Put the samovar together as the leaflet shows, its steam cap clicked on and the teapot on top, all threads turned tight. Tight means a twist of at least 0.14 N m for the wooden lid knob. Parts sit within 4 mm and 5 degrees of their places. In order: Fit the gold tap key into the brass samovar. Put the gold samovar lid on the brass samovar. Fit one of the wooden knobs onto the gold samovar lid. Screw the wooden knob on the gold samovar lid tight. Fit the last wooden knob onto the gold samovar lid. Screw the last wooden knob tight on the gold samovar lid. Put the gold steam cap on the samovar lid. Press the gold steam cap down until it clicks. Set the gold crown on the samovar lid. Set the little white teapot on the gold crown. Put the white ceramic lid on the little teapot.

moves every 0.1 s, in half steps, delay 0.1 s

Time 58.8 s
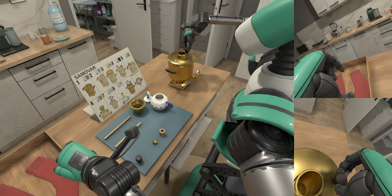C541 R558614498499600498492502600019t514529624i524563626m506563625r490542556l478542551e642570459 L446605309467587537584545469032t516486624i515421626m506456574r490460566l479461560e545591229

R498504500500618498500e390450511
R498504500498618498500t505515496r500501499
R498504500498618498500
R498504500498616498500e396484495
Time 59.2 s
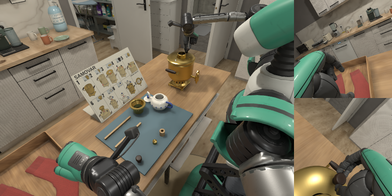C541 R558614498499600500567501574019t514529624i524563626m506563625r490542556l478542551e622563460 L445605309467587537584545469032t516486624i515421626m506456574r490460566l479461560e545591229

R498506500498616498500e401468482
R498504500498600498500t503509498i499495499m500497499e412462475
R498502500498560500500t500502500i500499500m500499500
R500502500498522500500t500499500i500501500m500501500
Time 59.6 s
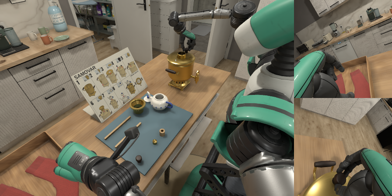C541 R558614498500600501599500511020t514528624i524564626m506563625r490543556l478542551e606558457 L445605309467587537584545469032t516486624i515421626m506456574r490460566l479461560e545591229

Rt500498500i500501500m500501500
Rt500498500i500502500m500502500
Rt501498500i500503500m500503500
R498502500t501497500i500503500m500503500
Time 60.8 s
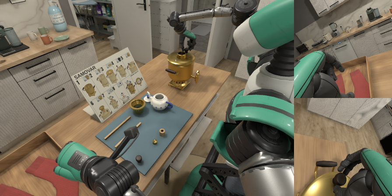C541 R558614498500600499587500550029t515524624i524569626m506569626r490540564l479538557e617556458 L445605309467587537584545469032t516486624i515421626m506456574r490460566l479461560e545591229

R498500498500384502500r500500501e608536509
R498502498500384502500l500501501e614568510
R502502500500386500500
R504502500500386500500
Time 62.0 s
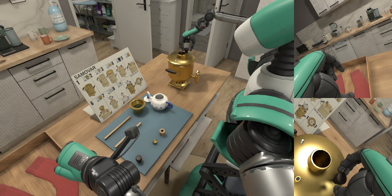C541 R558614498501600499402501522029t515524624i524569626m506569626r490540566l479539559e653577456 L445605309467587537584545469032t516486624i515421626m506456574r490460566l479461560e545591229

R500504502498386500500t500505500i500493500m500494500
R500502502500394502500t500505500i500492499m500499500
R498504500500432502500t500505500i500498499
Rt500505499i499495499m500497499
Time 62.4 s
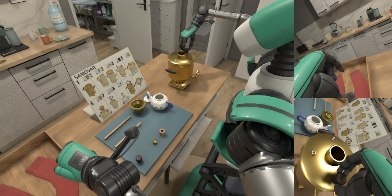C541 R558614498501600499413501450023t515527625i524564626m506566626r490540566l479539559e638572460 L445605309467587537584545469032t516486624i515421626m506456574r490460566l479461560e545591229

Rt500511497i499494498m500494498r500501498l500500498
Rt501515495i499490497m500492497r500500497
Rl501500497
Rm499493498r500500497
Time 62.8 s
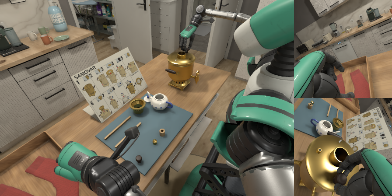C541 R558614498501600500416501446019t515529624i525563626m507564625r490540563l479539557e638572460 L445605309467587537584545469032t516486624i515421626m506456574r490460566l479461560e545591229

R500502500500510500500r500500497l501501498
R502502500500550500500i498491498l501501498e546502487
R502504500500590500500t502515496r500500497l500500498
R502504500500610502500l500500498
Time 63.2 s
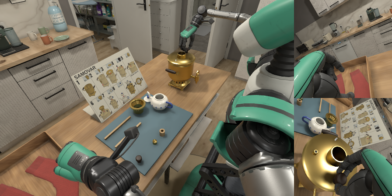C541 R558614498502600499403501475019t514529624i525563626m506564625r490540560l479540554e646573458 L445605309467587537584545469032t516486624i515421626m506456574r490460566l479461560e545591229

R502504500502612502500
R500504500502612500500r500501498l500501498
R498504500502610500500
R498504500500612500500
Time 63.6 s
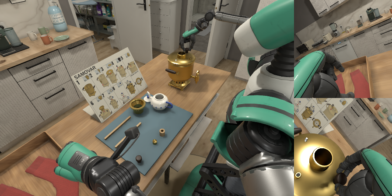C541 R558615498501600499413501549019t514529624i524562626m506564625r490541558l478541552e656579454 L445605309467587537584545469032t516486624i515421626m506456574r490460566l479461560e545591229

R498504500500616500500t503515496r500501499l500501499
R498504500500618500500e452456517
R498504500500618500500
R498504500500616498500t504515496r499501499
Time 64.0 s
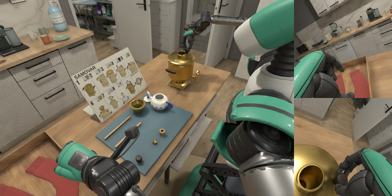C541 R558615498499600499474501597019t514529624i524562626m506564625r490542557l478542551e648573457 L446605309466587537584545469032t516486624i515421626m506456574r490460566l479461560e545591229

R498504500500618498500e400436518
R498504500500618498500
R498502500498618498500
R498504500498616498500e387468500
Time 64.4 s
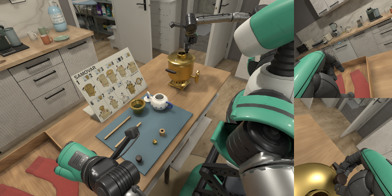C541 R558614498499600500553500585019t514529624i524562626m506564625r490542556l478542551e628563460 L445605309467587537584545469032t516486624i515421626m506456574r490460566l479461560e545591229

R498504500498616498500
R498504500498618498500e401484487
R498504500496614498500t503512497i498493498m500495498e402476478
R498502500498576500500t501505499i499497499m500498499
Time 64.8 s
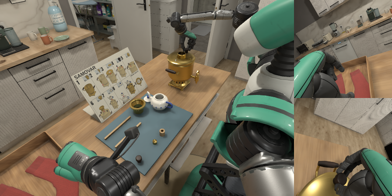C541 R558614499500600500598500521019t514529624i524562626m506564625r490542556l478542551e608559458 L445605309467587537584545469032t516486624i515421626m506456574r490460566l479461560e545591229

R498502500500532500500t500499500i500501500m500501500e471486489
Rt500499500i500501500m500501500
Rt500498500i500502500m500502500
Rt500498500i500502500m500502500
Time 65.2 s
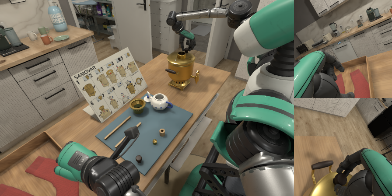C541 R558614499500600500600500507024t514527624i524565626m506566625r490542556l478542551e605558457 L445605309467587537584545469032t516486624i515421626m506456574r490460566l479461560e545591229

Rt500496500i500504500m500504500
Rm500502500
Rt501499500i500504500r500500503l501498502
Ri499502499r500499504l500499503
R500502498500496500500r501497505l501498506
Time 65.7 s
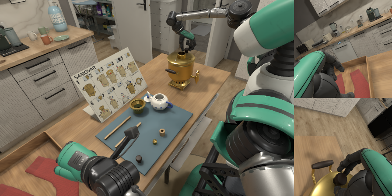C541 R557614499501600500600499507030t514524624i524569626m506569625r490542558l478541552e605558457 L445605309467587537584545469032t516486624i515421626m506456574r490460566l479461560e545591229

R500500498500460500500m501500500r500499505
R500498500500418500500r500500504l500500503
R502498498500392500500i500499500r500501503l500500502e584478503
R502500496500384500500r500500502l500500502
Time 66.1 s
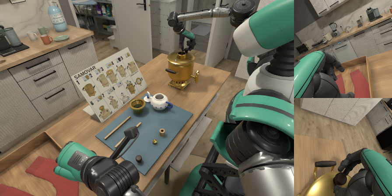C541 R557614499501600500591500542030t515524624i523569625m506569625r490540564l478540557e614556458 L445605309467587537584545469032t516486624i515421626m506456574r490460566l479461560e545591229

R502500496500384502500r500500502e610526510
R500502498498384500500e614554510
R502502500500386500500r500500501e612572504
R502502500500386500500
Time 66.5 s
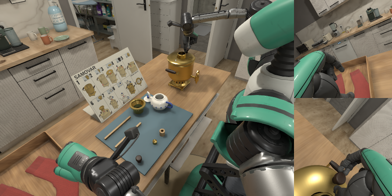C541 R557614498501600499531501595029t515524624i523568625m507569625r490541566l478540559e636564459 L445605309467587537584545469032t516486624i515421626m506456574r490460566l479461560e545591229

R502502500500384502500
R502500500500384502500
R504502500500384500500
R502504500500384500500
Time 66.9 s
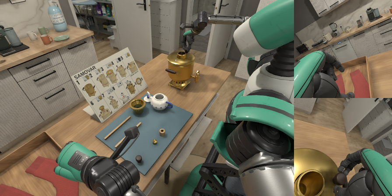C541 R558614497501600499453501588029t515524624i523568625m507569625r490540566l478540559e653577456 L445605309467587537584545469032t516486624i515421626m506456574r490460566l479461560e545591229

R502504502498386502500
R502504504498388502500
R500504504498390502500
R500506502498390502500t500501500m500499500
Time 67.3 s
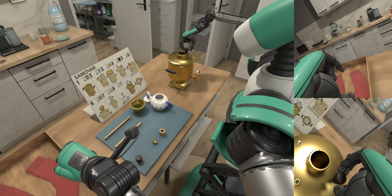C541 R558614498501600500404501529029t515524624i523568625m507569625r490540566l478540559e654578455 L445605309467587537584545469032t516486624i515421626m506456574r490460566l479461560e545591229

R500506502498388500500t500505500i500496500m500495500
R498506502500386500500e411460527
R498504502500416502500t500504500i500495500m499500500
R498500500500460502500t501500500i500499500m500499500
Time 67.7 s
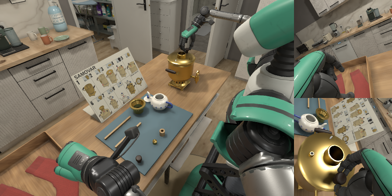C541 R558615499501600500411501454023t515527624i524566625m507565626r490540566l478540559e639572460 L445605309467587537584545469032t516486624i515421626m506456574r490460566l479461560e545591229

Rt501506499i500498500m500497499r500500499
R502502498500498500500t501509498i499496499m500494499r500500497l501500497
Rt500507498i500498499m500497499
Rt500507498i499497499m500497499r500500497
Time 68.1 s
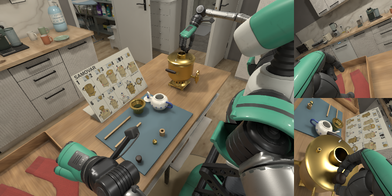C541 R558614498500600499416500446021t515529624i524565626m506564625r490540564l479540558e638572460 L446605309467587537584545469032t516486624i515421626m506456574r490460566l479461560e545591229

R500502500500514500500t501509497i499496498m500496498r500500497l500500498
R502502500500554498500i499495499l500500498
R502504500500594498500t501510498m500495499r500500497l501501498
R502502498502610500500t501510498i500495499m500495499r500500497l501501498
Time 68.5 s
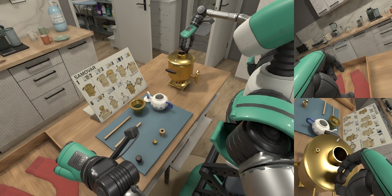C541 R558615498501600499406501467020t515529624i523565625m506564625r490540561l479540555e646575458 L445605309467587537584545469032t516486624i515421626m506456574r490460566l479461560e545591229

R502502498502612502500t501512497i499494498m499494498l500501498
R500504500500612500500t502513496i499493498r500501497l500500498
R498504500500612500500t502514496m499493497l500500498
R496502500500612500500m500494498l500501498
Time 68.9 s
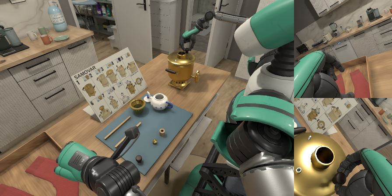C541 R558615498501600499409501542020t514529624i524565625m506563625r490541558l479541552e656580454 L446605309467587537584545469032t516486624i515421626m506456574r490460566l479461560e545591229

R496502498502614500500r499501499e475478509
R498502500500618500500
R498504500500618500500e431442521
R498504500500618498500t503513496r500502499
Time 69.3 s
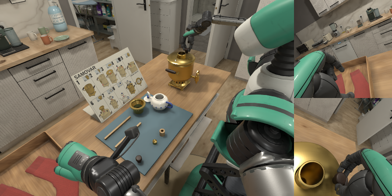C541 R558615498499600498467501594020t514529624i524565625m506563625r490542556l478542551e648574457 L445605309466587537584545469032t516486624i515421626m506456574r490460566l479461560e545591229

R498502500500618496500
R496504500500618498500
R496502502500618498500
R498502500498618498500e389470500
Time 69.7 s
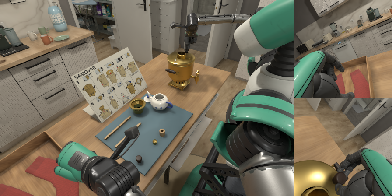C541 R558615498499600500546500589020t514529624i524564625m506563625r490543556l478542551e628565461 L445605309467587537584545469032t516486624i515421626m506456574r490460566l479461560e545591229

R498504500498618498500
R498504500498616498500e401470484
R500504500498610498500t503511498i499495499m500496499e406460474
R500500500498572500500t501503500i500498500m500499500
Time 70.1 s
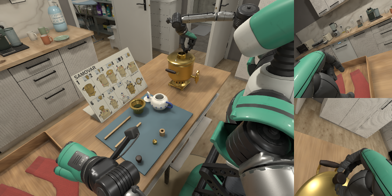C541 R557615498500600500596500529019t514529624i524564625m506563625r490543556l478542551e608559458 L445605309466587537584545469032t516486624i515421626m506456574r490460566l479461560e545591229

R500502500498532500500t500499500i500501500m500501500
R500502500t500499500i500501500m500501500
Rt500498500i500502500m500502500
Rt501498500i500503500m500503500
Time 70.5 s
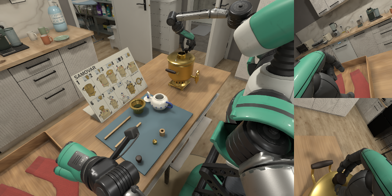C541 R558614498500600500600500506023t513527624i524566625m506565625r490543556l478542551e605559457 L445605309467587537584545469032t516486624i515421626m506456574r490460566l479461560e545591229

Ri500502500
hold
R500502500500492500500m500502500r500499502l500499501
R502502500500454500500r500498506l501498505e528480499
R502500500500414500500i500501500r500498504l500498504
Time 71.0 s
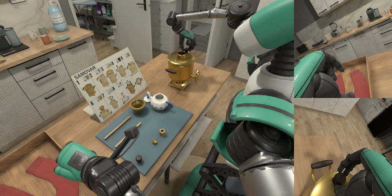C541 R557615498500600500599500511028t514525624i524568625m506568625r490543557l478541551e607558457 L445605309467587537584545469032t516486624i515421626m506456574r490460566l479461560e545591229

R502498498500390500500r500498506l501498504
R502498498500384500500r500499505l500499505
R502500498500384500500
R500502498500384500500e612552508
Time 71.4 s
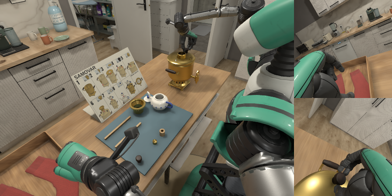C541 R558614498500600499565500576028t514525624i524569625m506569625r490540564l478539558e626557458 L445605309467587537584545469032t516486624i515421626m506456574r490460566l479461560e545591229

R500502498500386502500r500500501e612574504
R502502500500386500500r500500501
R502502500500384500500
R502502500500384500500
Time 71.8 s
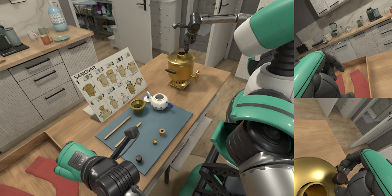C541 R557614498501600499490501599028t514525624i524569625m506569625r490540566l478539559e646571458 L445605309467587537584545469032t516486624i515421626m506456574r490460566l479461560e545591229

R504504500498384502500
R502504502498386502500
R502504502498388502500
R502504502500388502500
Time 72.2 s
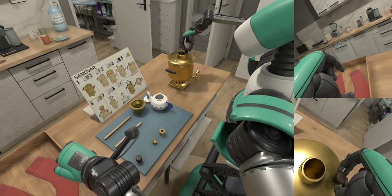C541 R558614498501600499421501561029t514525624i524569625m506569625r490540566l478539559e655579455 L446605309467587537584545469032t516486624i515421626m506456574r490460566l479461560e545591229

R502504502498388502500
R500504502498390500500t501501500i500498500
R498504502498388500500t501504500i500495500
R498506502500388502500
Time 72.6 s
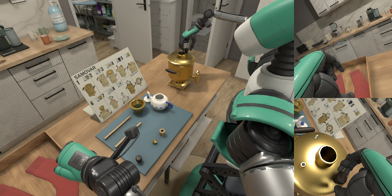C541 R558614498501600500401501490028t515526624i524568625m506569625r490540566l478539559e647575458 L445605309467587537584545469032t516486624i515421626m506456574r490460566l479461560e545591229

R498504502500420502500t500504500i499500500e428472518
R498502500500462502500t500504500i500501500
R502500500t500502500i500498500m500498500
Rt500506498i500494499m500496499r500500498l501501499
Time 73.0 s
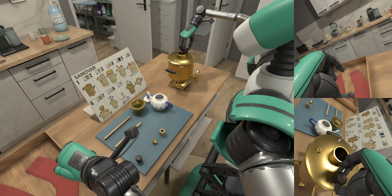C541 R558615499500600500416500446024t515529625i524567626m506569625r490540566l478539559e638572460 L445605309467587537584545469032t516486624i515421626m506456574r490460566l479461560e545591229

Rt501507498r500500497l501501497
R500504500500518498500t501508497i499494498m500496498
R500504500500558498500r500500497l501500497
R500504498500596498500t501509498m500495499r500500497
